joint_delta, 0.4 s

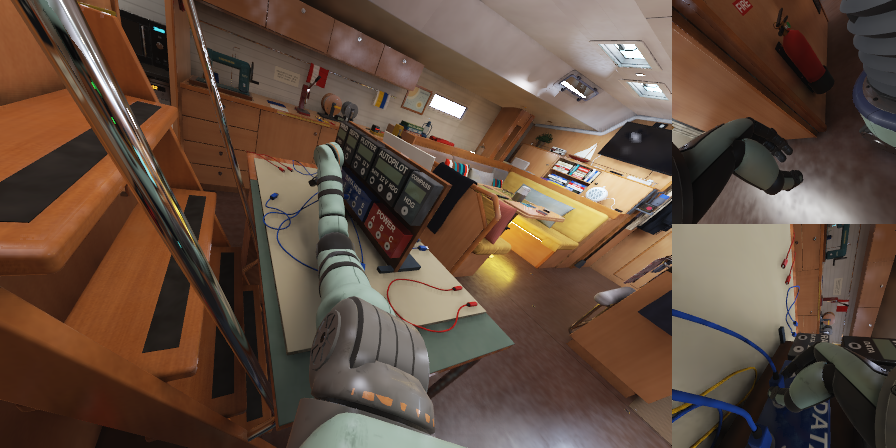R joints 33 66 59 61 17 -96 7, 298 -872 908, -52 -37 -77, 56 -83 2, 2, tips 15 31 104, 13 54 105, 6 38 53. L joints -26 29 -18 80 7 8 9, 134 340 369, 0 0 -100, -98 17 0, 22, tips 12 -22 104, 18 -57 105, 4 -57 105. Torso joints 112. Base. Head -75 27. Camera 184 -89 1232, 7 -86 -51, -92 -26 30

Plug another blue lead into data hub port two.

R501499498500498500502498t501514494i502486495m500500500 L500500500500500500500501t500500500i500499500 B500500500
